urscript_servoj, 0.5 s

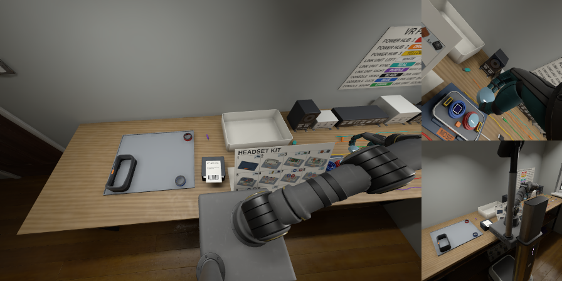R joints 77 50 0 55 39 70 -90, 287 -502 1009, 0 0 -100, 100 1 0, 33, tips 12 15 105, 18 61 105, 4 61 105. Torso joints 581. Base. Head -5 55. Camera 11 151 1543, 57 -5 -82, -9 -100 0
servoj([1.3386, 0.8685, -0.0023, 0.9676, 0.6793, 1.2278, -1.5661])
rq_move(150)
set_thumb([0.012, 0.015, 0.105])
set_index([0.018, 0.061, 0.105])
set_middle([0.004, 0.061, 0.105])
set_torso([0.581])
set_base([0.000, 0.000, 0.0000])
set_head([-0.0893, 0.9598])

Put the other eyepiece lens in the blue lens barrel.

servoj([1.3646, 1.0577, 0.0383, 1.0324, 0.7192, 1.0279, -1.7395])
rq_move(197)
set_thumb([0.013, 0.029, 0.102])
set_index([0.017, 0.053, 0.104])
set_middle([0.004, 0.055, 0.103])
